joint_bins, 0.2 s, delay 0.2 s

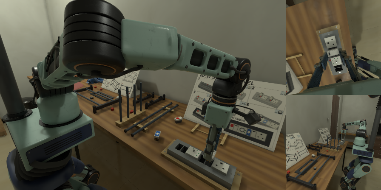R joints 100 68 74 87 -66 77 71, 319 -477 95, 0 1 -100, -100 1 0, 44. Torso joints 338. Base. Camera -124 -544 445, 71 61 -36, 65 -76 1

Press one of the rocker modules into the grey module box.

127 130 125 128 126 125 128 62 128 128 128 128
